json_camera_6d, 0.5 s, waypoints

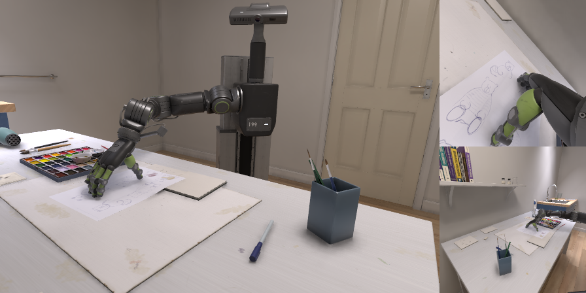R -275 109 761, 3 94 33, -57 29 -77, 83, tips 16 -18 107, 25 115 100, 6 118 104, -11 117 100, -33 110 81. Camera 317, 2 -97 -25
{"arm": {"position": [-0.275, 0.109, 0.761], "rotation": [0.822, 0.166, -0.544, -0.568, 0.287, -0.771], "gripper": 0.083, "thumb": [0.016, -0.018, 0.107], "index": [0.025, 0.115, 0.100], "middle": [0.006, 0.118, 0.104], "ring": [-0.011, 0.117, 0.100], "little": [-0.033, 0.110, 0.081]}}

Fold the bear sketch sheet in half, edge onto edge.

{"arm": {"position": [-0.293, 0.119, 0.736], "rotation": [0.823, 0.160, -0.546, -0.569, 0.226, -0.791], "gripper": 0.083, "thumb": [0.016, -0.018, 0.107], "index": [0.025, 0.114, 0.100], "middle": [0.007, 0.116, 0.105], "ring": [-0.011, 0.117, 0.100], "little": [-0.032, 0.110, 0.081]}}
